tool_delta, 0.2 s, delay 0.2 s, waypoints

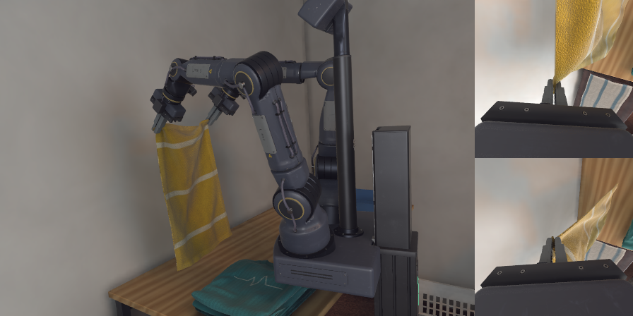R -111 62 1413, -64 73 26, 59 67 -45, 5. L -267 64 1205, -54 74 41, 59 67 -45, 3. Base. Camera 1404, -1 15 99, 100 8 0

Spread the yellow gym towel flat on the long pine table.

R500500500500500499502 L500500500500499501498 B501500500
